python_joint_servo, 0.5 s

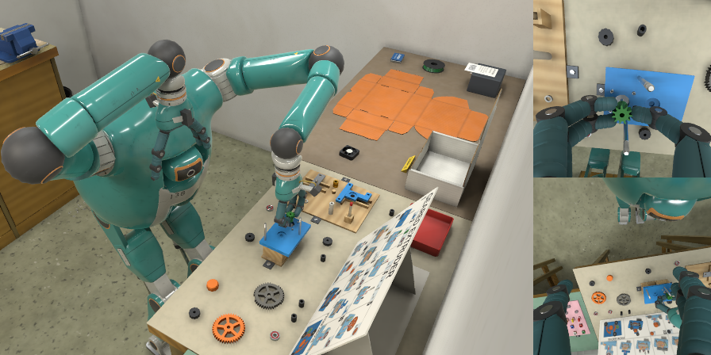R joints 149 73 -71 125 139 -98 0, 277 -127 1147, 0 0 -100, 0 100 0, 126, tips 0 -75 146, 12 74 147, -12 74 147. L joints 128 50 -92 107 -78 77 0, 461 51 927, 7 3 -100, 15 -99 -2, 15, tips 0 18 130, 12 -14 130, -12 -13 130. Torso joints 409. Base. Camera 937 -683 1783, -46 62 -64, 80 61 1
right.servo_j([2.606, 1.276, -1.239, 2.174, 2.432, -1.715, 0.009])
right.gripper.move(0.126)
right.move_thumb(0.000, -0.075, 0.146)
right.move_index(0.012, 0.074, 0.147)
right.move_middle(-0.012, 0.074, 0.147)
left.servo_j([2.228, 0.875, -1.614, 1.872, -1.356, 1.351, 0.004])
left.gripper.move(0.015)
left.move_thumb(0.000, 0.018, 0.130)
left.move_index(0.012, -0.014, 0.130)
left.move_middle(-0.012, -0.013, 0.130)
torso.move(0.409)
base.move(0.000, 0.000, 0.000)

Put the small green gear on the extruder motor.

left.servo_j([2.227, 0.874, -1.614, 1.872, -1.357, 1.351, 0.004])
left.gripper.move(0.017)
left.move_thumb(0.000, 0.020, 0.130)
left.move_index(0.012, -0.015, 0.130)
left.move_middle(-0.012, -0.015, 0.130)
